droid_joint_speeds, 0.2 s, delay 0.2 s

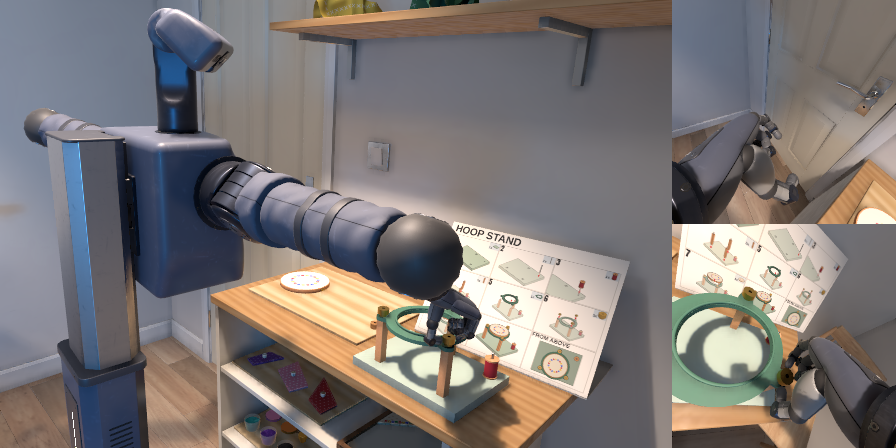R joints 46 93 -68 134 38 -60 78, 403 -384 130, -1 0 -100, 95 -32 -1, 19, tips 16 23 106, 17 70 108, 7 44 65, -10 41 58, -21 40 53. L joints 66 118 -94 140 13 -50 153, 378 491 212, 68 -18 -71, -26 -97 0, 39, tips 15 -10 115, 15 -84 116, 6 -43 74, -10 -40 66, -21 -39 60. Torso joints 717. Base. Camera -348 -893 600, 64 72 -26, 76 -65 4

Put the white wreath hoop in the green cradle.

[-0.22, 0.13, 0.21, -0.33, 1.39, 0.74, -2.16, 0.81, 0.000, 0.000, 0.000, 0.000, 0.000, 0.000, 0.000, 0.004, 0.008, 0.000, 0.000, 0.005, -0.002, 0.000, 0.006, 0.00, 0.02, -0.01, 0.01, -0.01, 0.01, 0.00, 0.59, 0.000, 0.000, 0.000, 0.000, 0.000, 0.000, 0.000, 0.000, 0.000, 0.000, 0.000, 0.000, 0.000, 0.000, 0.000, 0.000, 0.000, 0.000, 0.00]
